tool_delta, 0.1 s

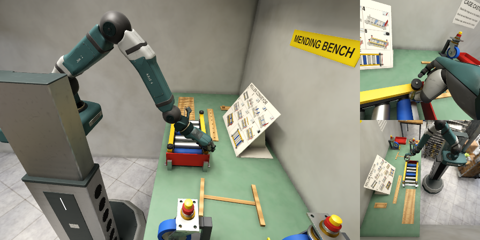R 133 535 647, 30 89 35, 77 -1 -63, 30, tips 14 16 124, 16 77 125, 7 43 71. Base. Camera 654, 1 52 86, 100 -2 0

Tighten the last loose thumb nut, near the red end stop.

R500500500500500500499t501500500i500500500m500500503 B500500500
